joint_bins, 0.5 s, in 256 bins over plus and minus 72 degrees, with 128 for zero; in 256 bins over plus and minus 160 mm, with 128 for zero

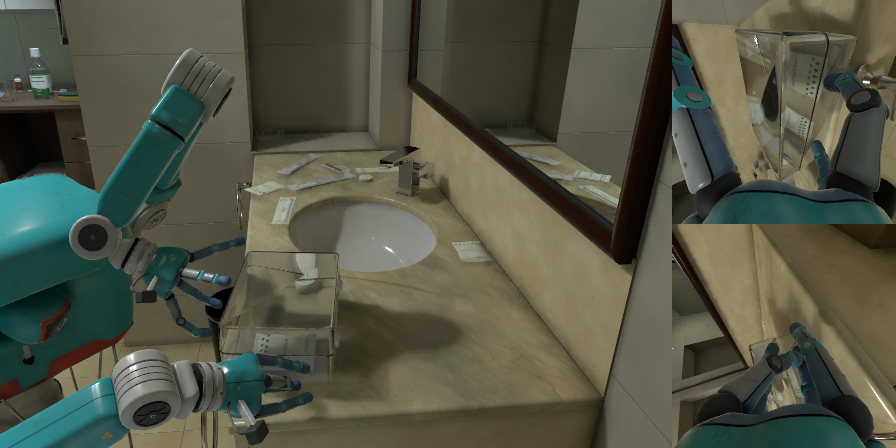R joints 80 12 -38 71 71 -46 -147, 605 162 65, 30 88 -37, -79 2 -61, 0, tips 0 19 112, 18 0 131, 0 23 130, -18 0 131. L joints 153 42 -113 138 -90 94 18, 404 201 106, 66 55 -52, 18 -78 -60, 126, tips 0 59 121, 102 0 103, 0 -98 106, -60 0 123. Torso joints 202. Camera 1040 -292 583, -58 71 -40, 78 63 0

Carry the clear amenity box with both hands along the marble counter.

125 130 127 137 122 127 136 0 128 128 128 128 128 128 128 128 128 128 128 128 134 158 141 124 145 131 120 199 128 126 130 88 128 144 128 164 141 146 128 128 128
